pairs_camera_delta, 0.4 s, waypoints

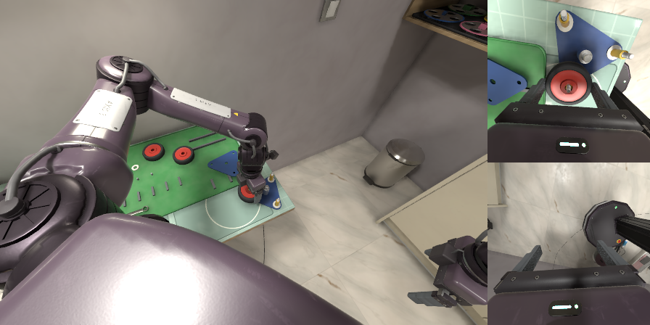R 407 252 433, 0 59 81, -70 58 -42, 110. L 23 98 703, 0 59 81, 47 71 -52, 89. Base. Head 30 54. Camera 1471, 0 -59 -81

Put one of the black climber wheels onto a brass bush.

R: position x=+0 y=+0 z=+0 rotation rx=+0.0 ry=+0.1 rz=+0.0 | L: position x=-1 y=+7 z=+10 rotation rx=+0.0 ry=+0.0 rz=+0.0 grip=-10 | base forward=+0 left=+0 turn_left=+0.0 | head pan=-0.1 tilt=-0.1
